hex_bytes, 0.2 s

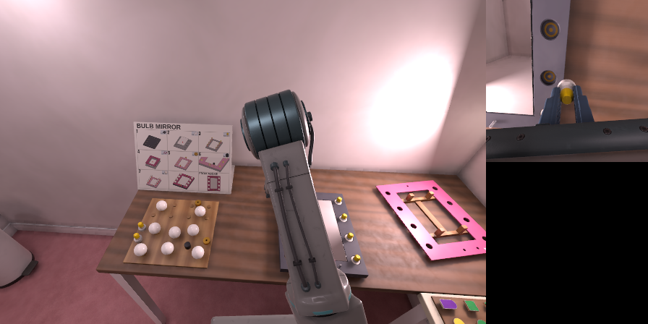R 133 690 533, 0 100 0, -99 0 -11, 17. Base. Camera 781, 0 67 75, 100 0 0

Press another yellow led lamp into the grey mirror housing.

8256BA7E8817806800FFF800800800
